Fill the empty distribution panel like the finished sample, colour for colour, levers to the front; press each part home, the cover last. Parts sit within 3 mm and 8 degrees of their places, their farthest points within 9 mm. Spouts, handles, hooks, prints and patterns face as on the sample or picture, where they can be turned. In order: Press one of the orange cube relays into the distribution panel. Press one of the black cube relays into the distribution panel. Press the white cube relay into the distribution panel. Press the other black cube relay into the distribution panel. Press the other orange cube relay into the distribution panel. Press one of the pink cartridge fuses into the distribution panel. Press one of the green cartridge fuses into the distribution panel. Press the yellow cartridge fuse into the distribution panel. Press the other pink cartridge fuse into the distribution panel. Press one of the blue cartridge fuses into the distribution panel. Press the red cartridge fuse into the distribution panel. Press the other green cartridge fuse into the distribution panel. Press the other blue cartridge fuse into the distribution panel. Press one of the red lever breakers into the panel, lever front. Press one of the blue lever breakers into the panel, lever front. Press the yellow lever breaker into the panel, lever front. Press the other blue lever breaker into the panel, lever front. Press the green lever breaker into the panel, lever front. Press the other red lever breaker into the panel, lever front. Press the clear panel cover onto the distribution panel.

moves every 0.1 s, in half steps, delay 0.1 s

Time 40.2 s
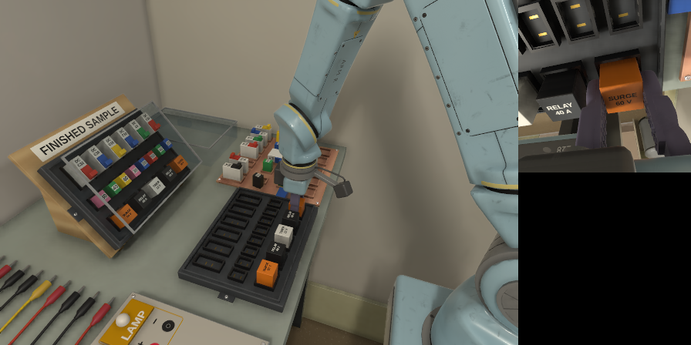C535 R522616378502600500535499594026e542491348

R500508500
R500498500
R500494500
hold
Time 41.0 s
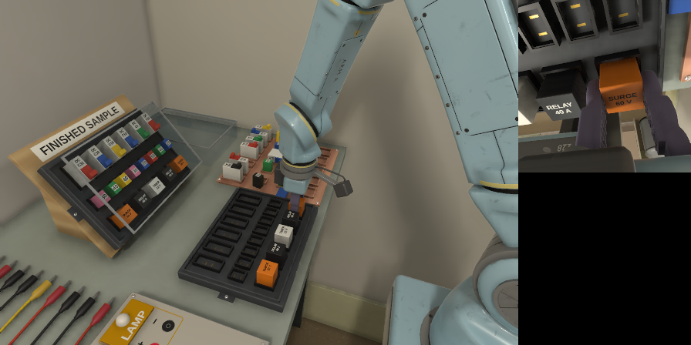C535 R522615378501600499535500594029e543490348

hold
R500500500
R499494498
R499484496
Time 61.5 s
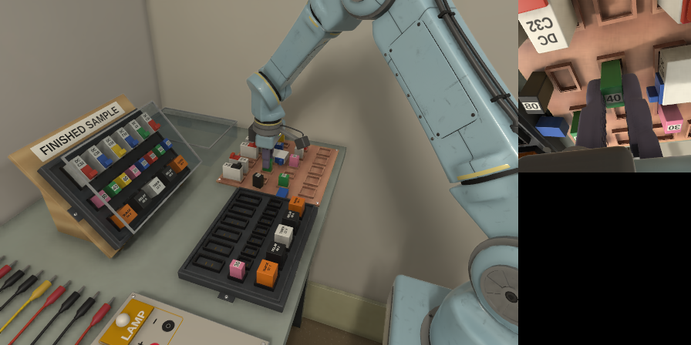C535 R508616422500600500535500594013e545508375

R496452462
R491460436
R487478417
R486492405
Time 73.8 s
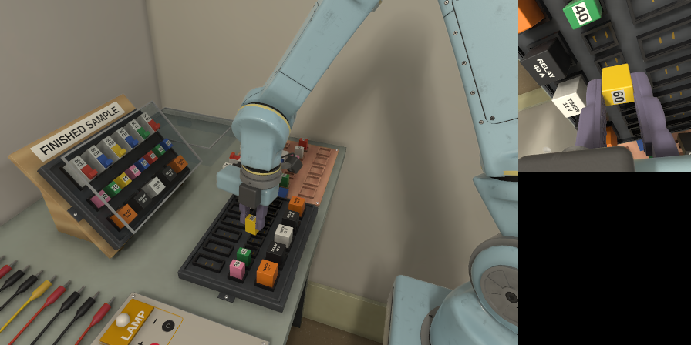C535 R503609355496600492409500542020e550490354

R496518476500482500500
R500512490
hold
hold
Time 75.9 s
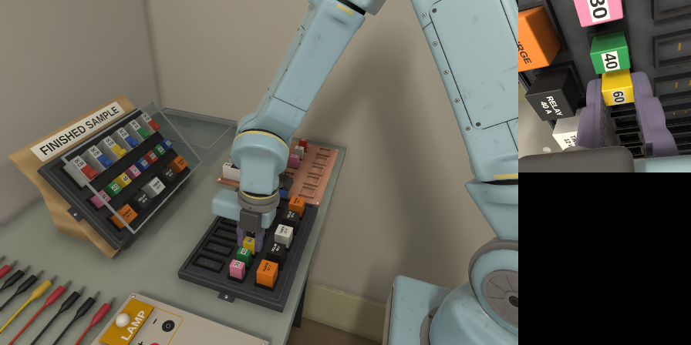C535 R502615352496599490406500535020e546494356

hold
R501496502500500500510
R501496502500500500505
hold
hold
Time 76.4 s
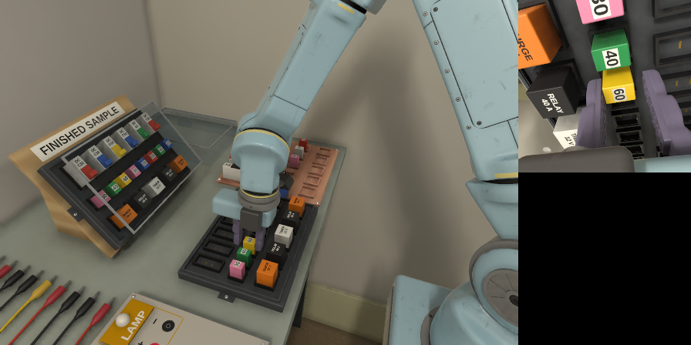C535 R503615352496599490406500535026e546493357

R499496498
R502490499
R502478499
R502466499
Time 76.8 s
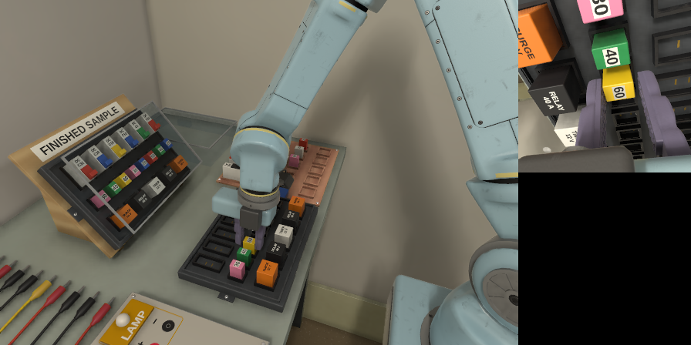C535 R503613352496599491406500535025e548492355

R503464508499512498500
R505470521499534498500
R506480534500554500500
R509490542502568499500
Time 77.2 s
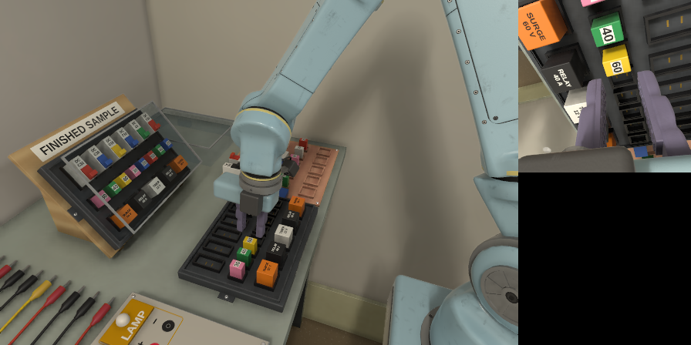C535 R504606355496599491414501550025e553488352

R510498544501572497500
R509502545499574498500
R510502544499572498500
R510502547501574497500
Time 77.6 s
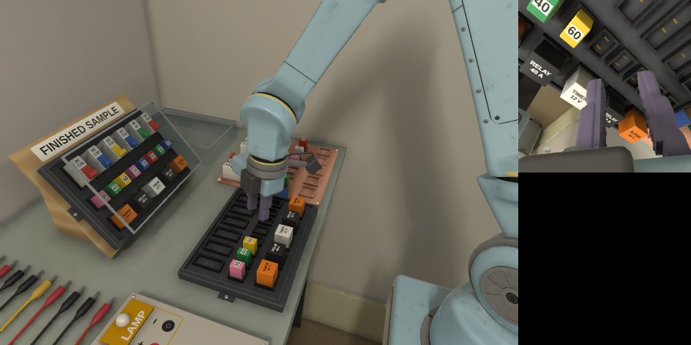C535 R506606365493600494452502588025e553488351

R510502547501576497500
R511502545502574499500
R513500547502574499500
R510500547501574497500
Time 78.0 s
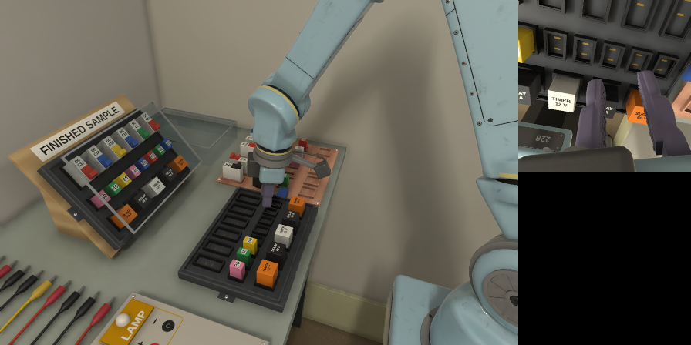C535 R508606375493600499507502600025e551488350

R509502545501574497500
R510502544501572497500
R513500544499572498500
R511500548500576500500
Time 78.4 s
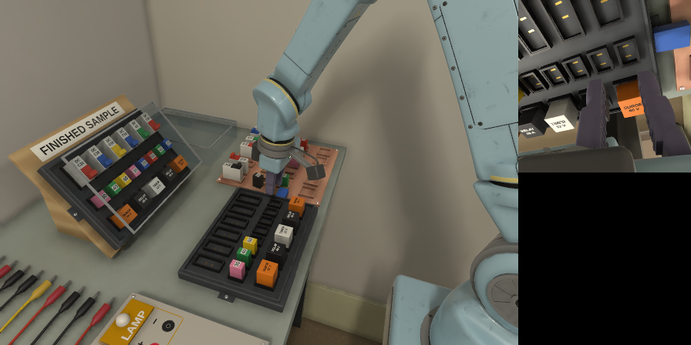C535 R511606385495600502559501581025e547489350

R511502545501574497500
R510502544499574498500
R510502544500574500500
R511502545498574501500
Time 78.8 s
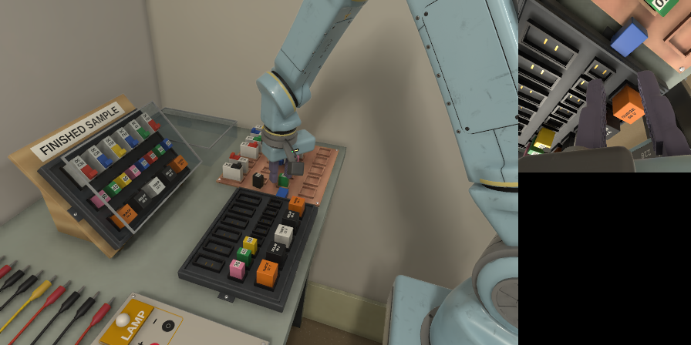C535 R513607395498600504593501536025e542492350

R510502544498572501500
R511502545498574501500
R510502544498574501500
R509500545498572501500
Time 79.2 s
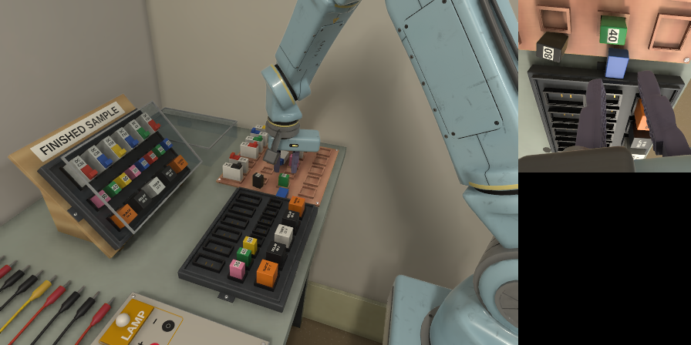C535 R515607405500600504598501480025e537496353

R510500544498574501500
R510502544498574501500
R510502544498574501500
R511502545498574504500
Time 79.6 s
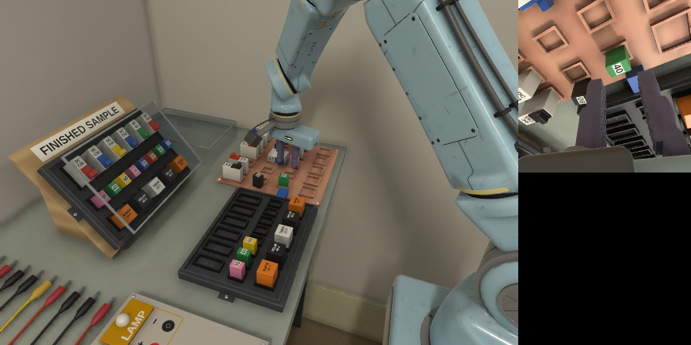C535 R518607414501600503573501431025e532501356

R509502545498574504500
R511502545498574501500
R509502545498574501500
R510502544498574501500
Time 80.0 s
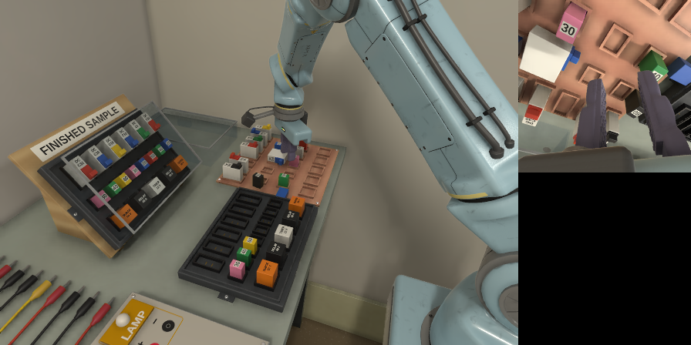C535 R520608424501600501524501403025e527508360

R511502541498568501500
R507504536498558501500
R506506527499544503500
R505512518500530500500
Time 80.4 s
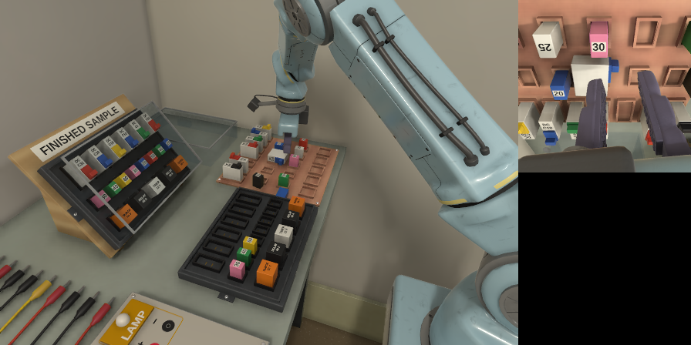C535 R522608433500600500476500403025e523514364

R504510509500516500500
hold
R500500500
R499500498500500500500
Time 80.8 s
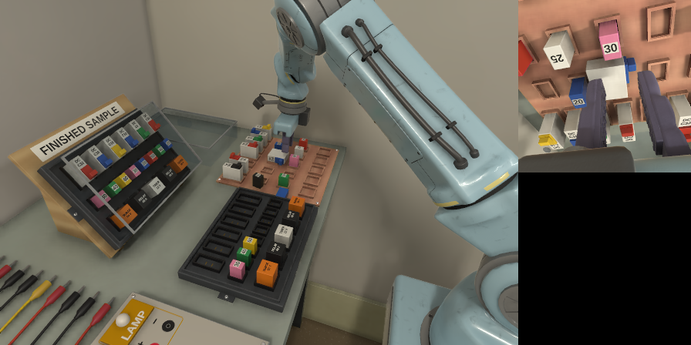C535 R523610434500600500466500406025e522516365

hold
hold
R510512500500502500500
R519524497501504497500
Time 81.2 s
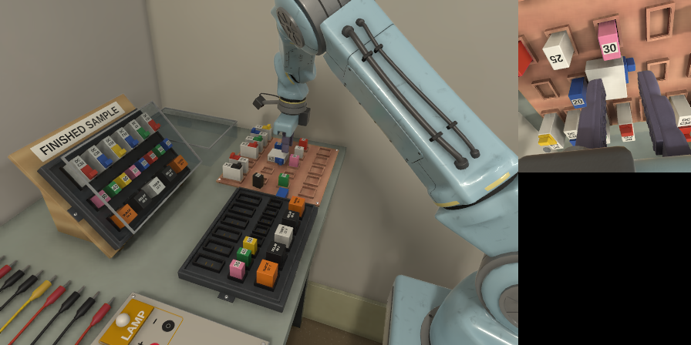C535 R523611434500600500465500406025e522516365

R522532493501504497500e504506509
R518534490500502500495
R512528492500502500500
R505522494
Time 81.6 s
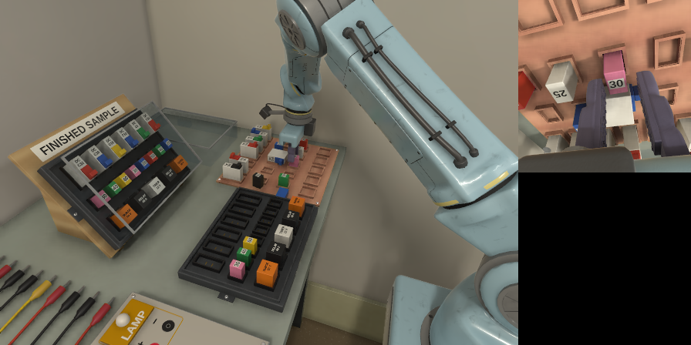C535 R527618433501600500463500407020e523518367

R499512496
hold
hold
R500500500500500500487
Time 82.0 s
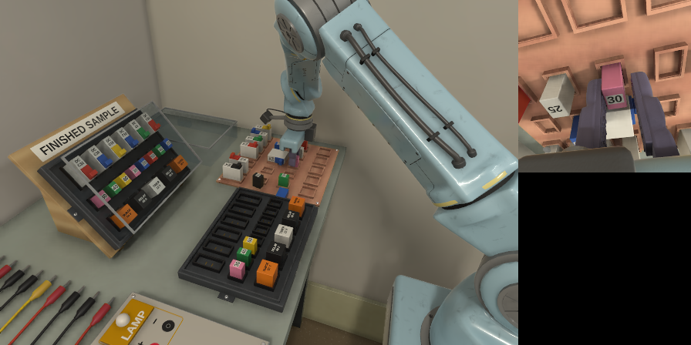C535 R527619432501600500463500407020e522518367

hold
hold
hold
hold
